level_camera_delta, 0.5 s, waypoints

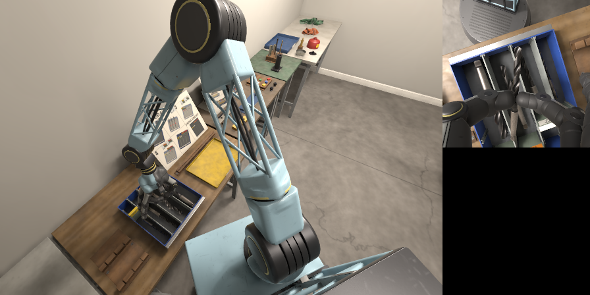R -253 779 342, 14 96 -24, -81 -2 -58, 0, tips 0 -14 158, 30 102 173, 0 10 161, -30 102 173. Camera 941, 0 78 63, 100 0 0

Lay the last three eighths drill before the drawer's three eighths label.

R429501412490463498499t500516489i500495502m500475482r500495502
